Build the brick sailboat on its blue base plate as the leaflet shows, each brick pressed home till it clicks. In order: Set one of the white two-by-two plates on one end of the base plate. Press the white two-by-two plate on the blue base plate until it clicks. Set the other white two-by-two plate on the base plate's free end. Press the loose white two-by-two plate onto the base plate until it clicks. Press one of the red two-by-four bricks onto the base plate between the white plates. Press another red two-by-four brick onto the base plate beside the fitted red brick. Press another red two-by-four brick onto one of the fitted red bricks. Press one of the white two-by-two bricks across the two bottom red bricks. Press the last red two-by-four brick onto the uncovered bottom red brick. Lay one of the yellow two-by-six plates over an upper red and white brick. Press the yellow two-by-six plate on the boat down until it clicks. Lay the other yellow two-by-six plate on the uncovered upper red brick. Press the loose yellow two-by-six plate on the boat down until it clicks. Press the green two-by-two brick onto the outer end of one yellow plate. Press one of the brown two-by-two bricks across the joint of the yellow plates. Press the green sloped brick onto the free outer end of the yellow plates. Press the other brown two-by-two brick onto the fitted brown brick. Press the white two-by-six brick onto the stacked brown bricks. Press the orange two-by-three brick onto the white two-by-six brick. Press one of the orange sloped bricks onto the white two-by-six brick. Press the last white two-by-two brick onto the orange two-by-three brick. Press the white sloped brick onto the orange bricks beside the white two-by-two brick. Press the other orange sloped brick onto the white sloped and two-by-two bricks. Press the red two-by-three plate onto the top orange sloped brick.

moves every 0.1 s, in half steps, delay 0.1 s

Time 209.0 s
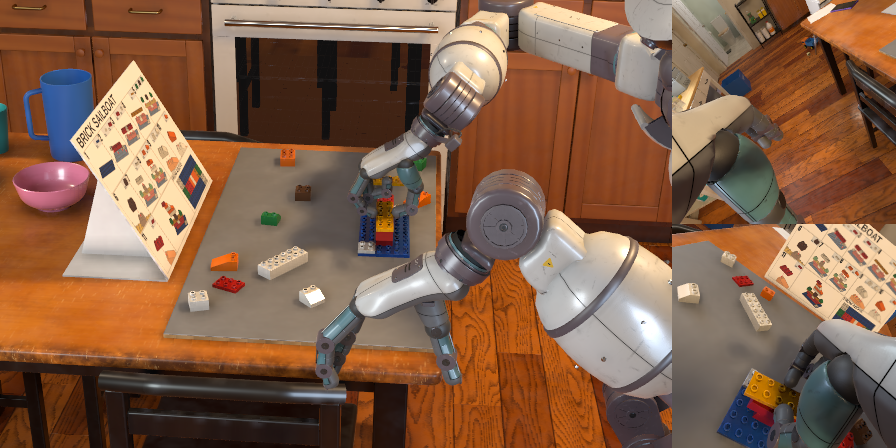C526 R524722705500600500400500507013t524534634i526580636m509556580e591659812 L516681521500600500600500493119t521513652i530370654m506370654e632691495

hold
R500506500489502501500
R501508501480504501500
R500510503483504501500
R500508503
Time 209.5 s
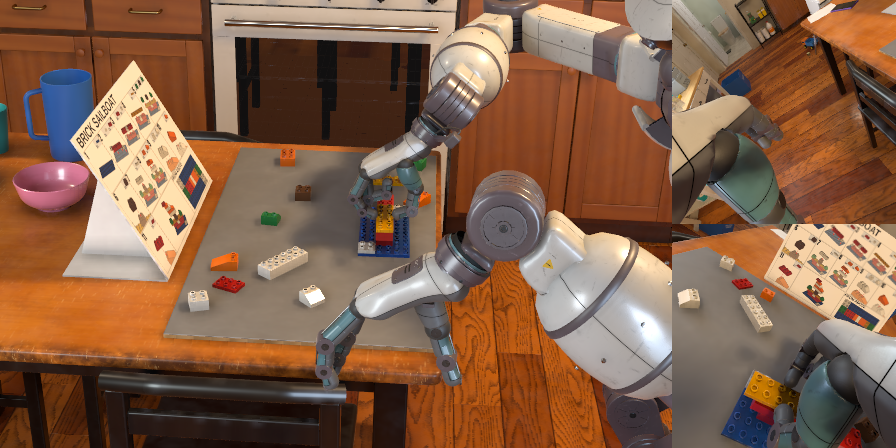C526 R524723705499600492400500509013t524534634i526580636m509556580e594661814 L516681521500600500600500493119t521513652i530370654m506370654e632691495

R499508499
R500508497
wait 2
R500504500t501504499i501496499m500500499
R500502500500498500500t500500501i500499500m500500499
Rt500499500i500501500m500500501
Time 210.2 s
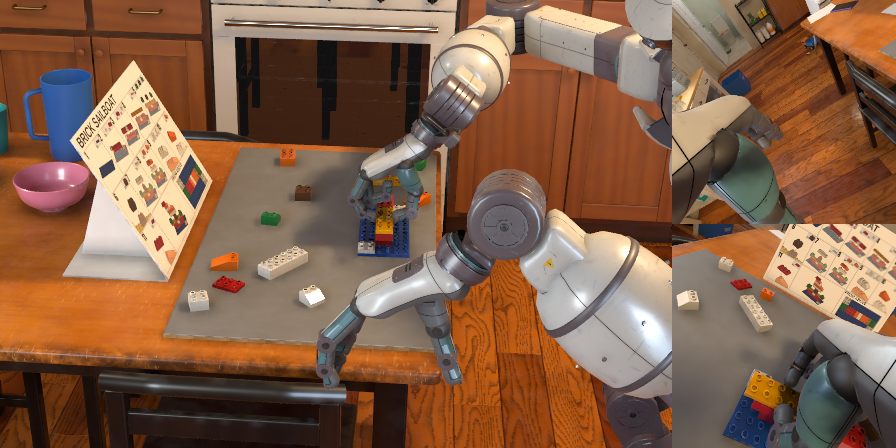C526 R524724705499600491400500510013t524534633i526580636m509556580e595662815 L517681522500600500600500493119t521513652i530370654m506370654e632691495

R501502499500500500500m500500501
Rt500498500i500502500
R500498500t500498500i500502500
R499490501504498498500t500495500i499506500
R495484503508498500500t500494500i499508499m500499506
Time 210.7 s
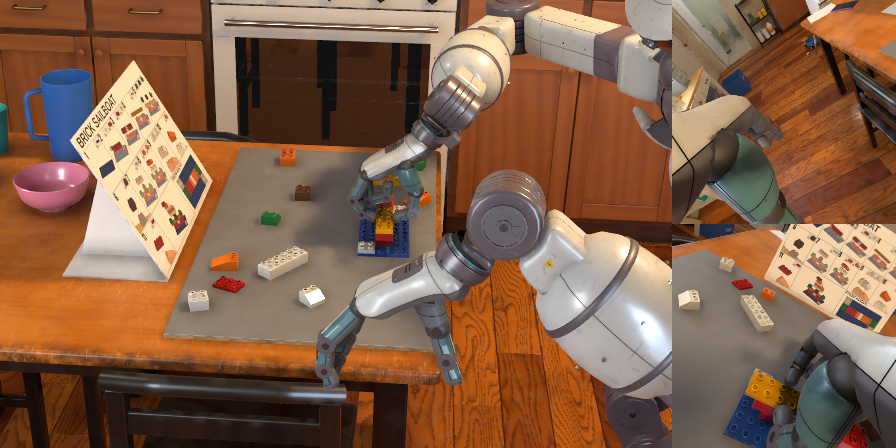C526 R524724705499600491400500509016t524532634i526582636m509556580e595662815 L516681521500600500600500493119t521513652i530370654m506370654e632691495

R475486513511498499500t500496500i499506500m500498509
R460492523510498498500m500498509e488484492
R464500525507500498500m500500507
R481506515
R493512505501500501500m500501503
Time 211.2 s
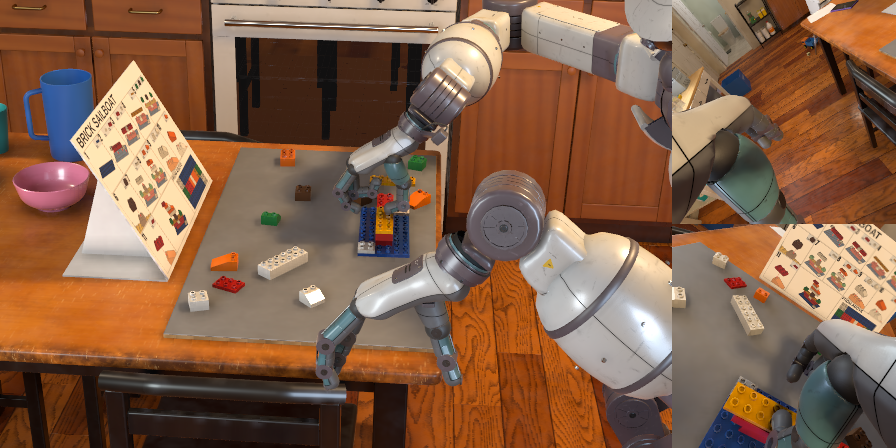C526 R518722709501600498400501508023t524528634i525589636m509554590e593659813 L516681521500600500600500493119t521513652i530370654m506370654e632692495

R500518500
R501528499
R501536499
R501540499500500500500
R501544499
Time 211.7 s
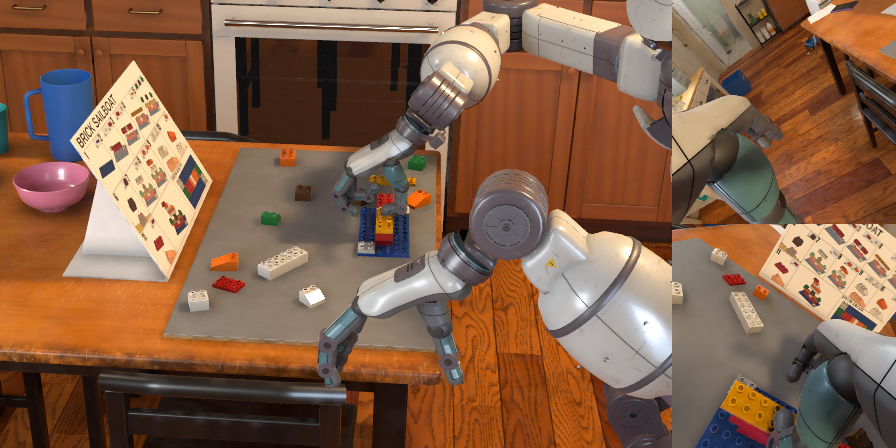C526 R518724709501600499400501508022t523529631i525589636m509555593e593660813 L517681521499600500600501493119t521513652i530370654m506370654e632691495

Rt502498504
Rt502497506
Rt503496507
Rt504495507
R496536502t504494507
